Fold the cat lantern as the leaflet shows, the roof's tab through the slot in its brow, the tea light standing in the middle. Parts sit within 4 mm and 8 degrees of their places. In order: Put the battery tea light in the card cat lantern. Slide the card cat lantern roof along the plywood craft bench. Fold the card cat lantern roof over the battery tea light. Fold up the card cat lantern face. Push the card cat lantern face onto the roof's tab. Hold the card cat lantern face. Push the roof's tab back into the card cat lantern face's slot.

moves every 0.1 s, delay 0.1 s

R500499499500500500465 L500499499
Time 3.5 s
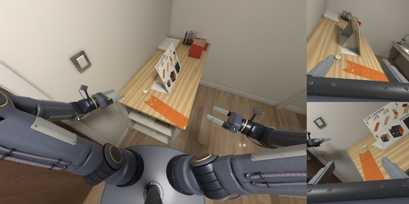C555 R578622318426522563566537565110e595541253 L449620348568524569572465441110e421539269

R494502504500500499500
R484507513499500497500
R473513522499500495500
R466516529498500493500
R463518532498500492500
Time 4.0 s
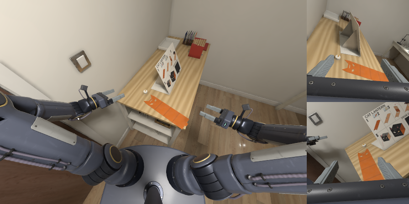C555 R570626325427526563568534565085e595542254 L449620348568524569573465441110e421539269

R461519534498500492500
R462519533498500492500
R462518533498500492500
R462518533498500492500
R462518534498500492500
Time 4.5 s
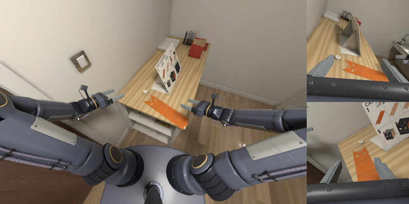C555 R546637346431540561572526565075e601548270 L449620348568524569573465441110e421539268

R462518534498500492500
R462518533498500492500
R462519533498500492500
R462518533498500492500
R462518533498500492500
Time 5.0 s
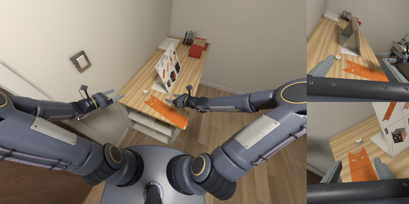C555 R528646362437550559574519564075e599555288 L449620348568524569573465441110e421539268

R461519534498500492500
R463518534499501492500
R463517534499500492500
R462517535498500492500
R464518534498501492500
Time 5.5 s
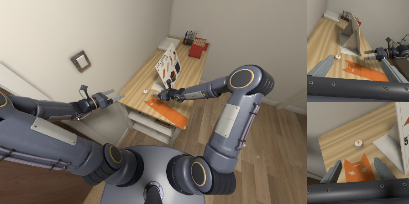C555 R507657380444561556576510564075e578560309 L449620348568524569573465441110e421539268

R463519534499500492500
R465522533499500492500
R473525528499500493500
R483525520499501494500
R492519513500501496500
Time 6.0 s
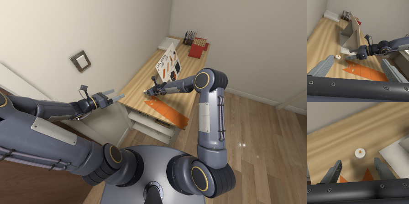C556 R489669396453570554576502565075e556572321 L449620348568524569573465441110e421539268

hold
hold
R501498499500500500500
hold
hold
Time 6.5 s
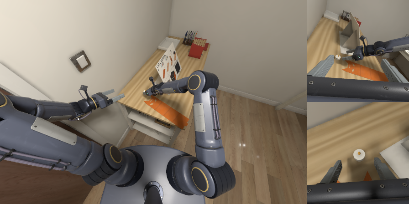C555 R488672398455571554577500564075e551576323 L449620348568524569572465441110e421539268

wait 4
R501499498
hold
R501498499
hold
R500501501
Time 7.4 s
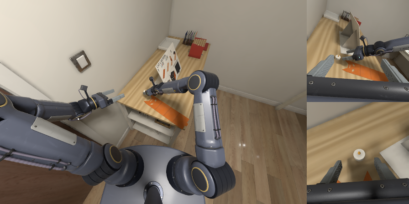C556 R488672398455571554577500564075e551576323 L449620348568524569572465441110e421539268

R496510508
R492518514
R489521517
R489519516
R491515512
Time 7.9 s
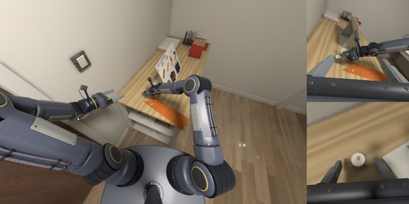C556 R484680404455571554577500564075e549585327 L449620348568524569573465441110e421539268

R495510507
R498504503
hold
hold
R500499498500500500460
R500499499500500500460
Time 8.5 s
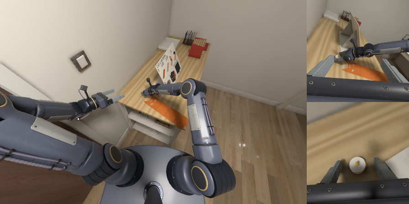C556 R482684407455571554577500564075e548592330 L449620348568524569572465441110e421539268

R501499499500500500460
R501499499500500500465
hold
hold
hold
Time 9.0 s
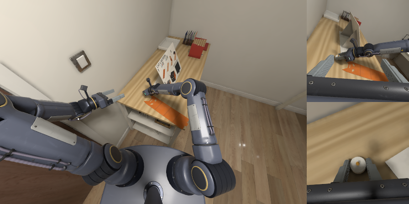C556 R482684407455571554577500564037e548592330 L449620348568524569572465441110e421539268

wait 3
R504488495
R509477489
R516473481501497500500
R522480474500494500500
R529489468500491501500
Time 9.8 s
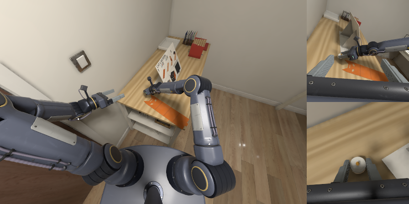C556 R485677403454571553576500565037e552584327 L449620348568524569572465441110e421539268

R532496463500489501500
R533500461500488500500
R533501461500488500500
R532501462500488500500e566518484
R533500461500487500500e567524479
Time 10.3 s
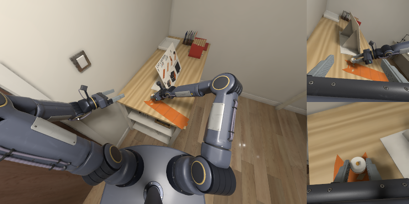C555 R502674385445571544562500578037e579580322 L449620348568524569572465441110e421539268

R534500461500487501500e567529473
R534500462500488501500
R528500468500490501500
R521500475500492500500 L500500499
R511500486500495500500
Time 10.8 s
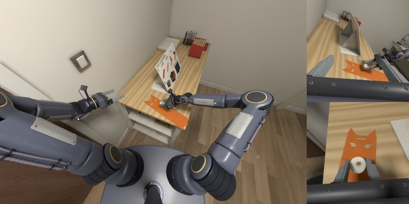C555 R520675365436571531544500590037e613594306 L449620348568524569572465441110e421539268

R504500495
hold
hold
hold
hold
R498510500
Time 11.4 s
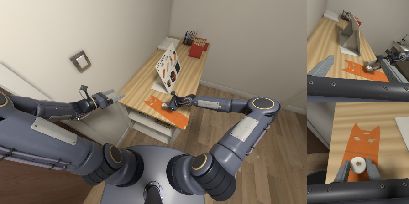C555 R522675362436571529541500591037e615596305 L449620348568524569572465441110e421539268

R496521500
R495523500
R497516500500500500525
R499508499
R500502499
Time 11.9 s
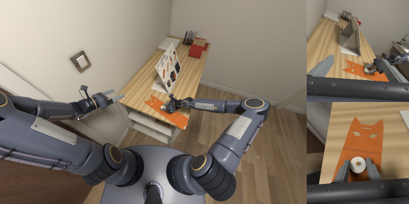C555 R520684363435571529541500591037e613601308 L449620348568524569573465441110e421539268

hold
hold
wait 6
R499500499
hold
hold
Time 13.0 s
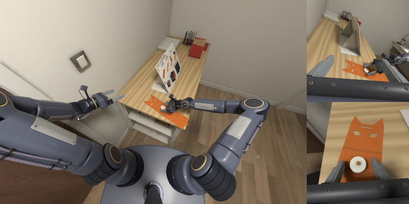C555 R520684363436571529541500591062e613601309 L449620348568524569572465441110e421539268

hold
R500485499
R499473499500501499500
R498473497498506498500
R496479495497510497500
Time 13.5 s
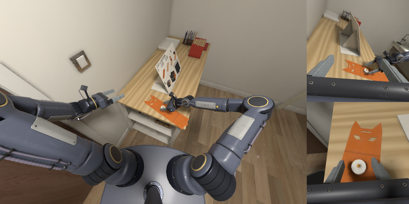C555 R519676362438572530544500590062e610592308 L449620348568524569572465441110e421539268

R496485494496514497500
R497490494495516496500
R498491494495518496500
R499491494495518496500
R499491494495518496500
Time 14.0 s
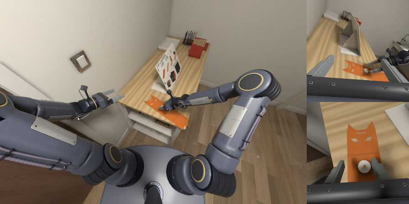C555 R518671360451578539566504575062e587565308 L449620348568524569573465441110e421539268

R499493494495517495500
R499493494496515496500
R500494496497511497500
R501497497498506498500
hold
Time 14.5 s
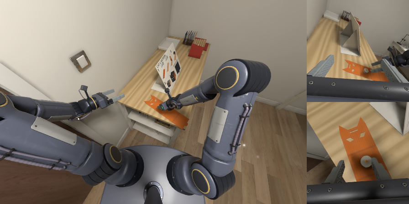C555 R518667358467584544583504555062e560550302 L449620348568524569572465441110e421539268

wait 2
R500499499
hold
B499498502
B498493506
B495485512
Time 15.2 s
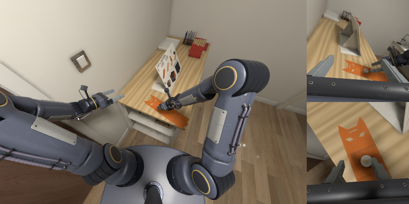C556 R518668357468584544584504555062e558549301 L449620348568524569572464441110e421539268

B493476519
B490469525
B488461532
B487454538
B485448543
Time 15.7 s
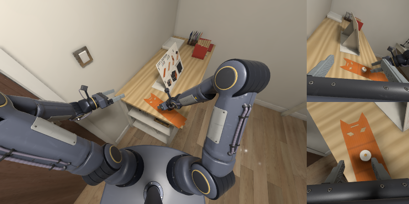C556 R518667357468584544584504555062e559549301 L450620348568524569572465441110e422539268

B484444546
B483439550
B482435553
B481432555
B481431556
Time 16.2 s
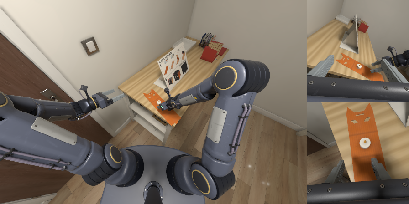C555 R518668357468584544584504555062e559549301 L450620348568524569572464441110e422539268

B481432555
B481431557
B482433555
B482436552
B483442547
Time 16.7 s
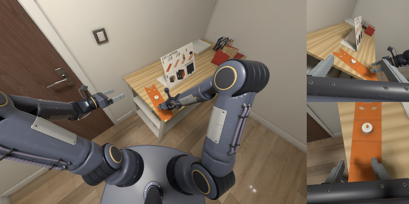C555 R518667358468584544584504555062e558549301 L449620348568524569572465441110e421539269

B484446544
B486451540
B487456536
B489464530
B491471524
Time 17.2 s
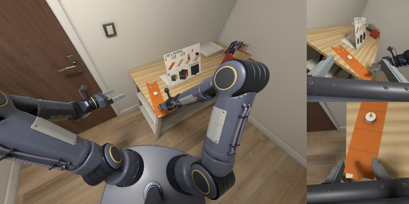C555 R517668358467584544584504555062e558549302 L449620348568524569573465441110e420539269

B494479517
B496488510
hold
hold
hold
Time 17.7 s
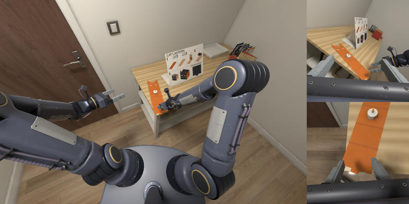C555 R517668358467584544583504555062e558549301 L449620348568524569573465441110e420539269

hold
hold
hold
hold
R500502497499503499484 L505503498504502501460
